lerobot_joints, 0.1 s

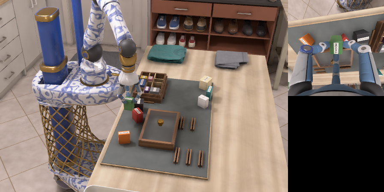R joints 23 14 -29 109 8 59 -108, 327 -302 151, 0 0 -100, 61 79 0, 35, tips 0 -27 146, 24 14 146, -20 12 146. Torso joints 496. Base. Camera 641 -1584 1038, -16 82 -55, 98 19 0
{"j1.pos": 23.1, "j2.pos": 13.5, "j3.pos": -29.2, "j4.pos": 108.9, "j5.pos": 7.7, "j6.pos": 59.3, "j7.pos": -107.9, "grip.pos": 25, "thumb_x.pos": 0.0, "thumb_y.pos": -26.8, "thumb_z.pos": 146.2, "index_x.pos": 23.5, "index_y.pos": 13.7, "index_z.pos": 146.2, "middle_x.pos": -20.0, "middle_y.pos": 11.6, "middle_z.pos": 145.7, "t1.pos": 495.5, "forward.pos": 0.0, "left.pos": 0.0, "turn_left.pos": 0.0}

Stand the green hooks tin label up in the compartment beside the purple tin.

{"j1.pos": 16.4, "j2.pos": 8.6, "j3.pos": -30.1, "j4.pos": 114.3, "j5.pos": 5.0, "j6.pos": 58.9, "j7.pos": -85.2, "grip.pos": 15, "thumb_x.pos": 0.0, "thumb_y.pos": -16.7, "thumb_z.pos": 142.5, "index_x.pos": 12.5, "index_y.pos": 2.7, "index_z.pos": 141.2, "middle_x.pos": -10.7, "middle_y.pos": 5.9, "middle_z.pos": 142.1, "t1.pos": 495.5, "forward.pos": 0.0, "left.pos": -0.1, "turn_left.pos": 0.0}
